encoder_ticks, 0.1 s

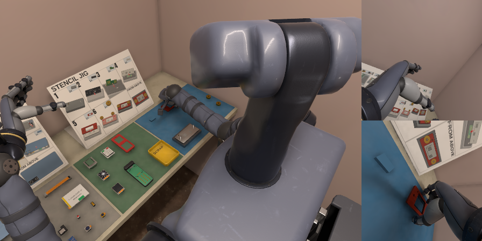R joints 28 20 -2 66 -6 -55 -9, 645 -472 16, -1 -51 -86, 100 -2 0, 44, tips 15 7 125, 14 88 126, 6 44 74, -10 40 66, -22 39 59. L joints 32 13 -4 113 60 -52 51, 587 74 441, 18 -98 -9, -95 -15 -29, 96, tips 15 12 123, 21 -106 124, 4 -106 125, -13 -107 122, -28 -104 102. Torso joints 797. Base. Camera -1 225 824, 46 -55 -70, -77 -64 0
2370,2281,2031,2800,1977,1425,1943,44,15,7,125,14,88,126,6,44,74,-10,40,66,-22,39,59,2409,2192,1998,3329,2732,1453,2628,96,15,12,123,21,-106,124,4,-106,125,-13,-107,122,-28,-104,102,797,0,0,2048

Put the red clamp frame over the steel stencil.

2370,2281,2031,2800,1977,1425,1943,29,15,17,125,14,78,126,6,44,74,-10,40,66,-21,39,59,2409,2192,1998,3330,2732,1453,2628,96,15,12,123,21,-106,124,4,-106,125,-13,-107,122,-28,-104,102,797,0,0,2048
